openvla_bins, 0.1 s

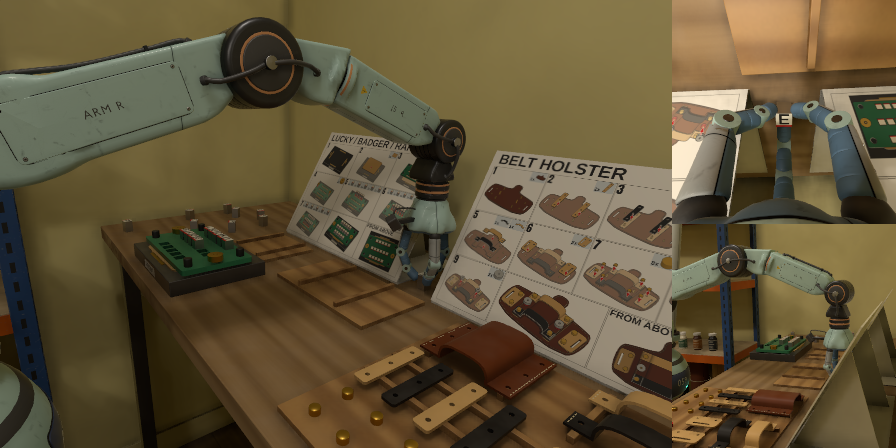R 167 96 796, -3 96 27, -8 -27 96, 18, tips 0 -17 147, 15 9 147, -14 8 146. Base. Camera 337, 3 -96 -27

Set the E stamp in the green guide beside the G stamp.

126 115 124 128 127 128 6 128 128 128 128 128 128 128 128 128 128 128 128
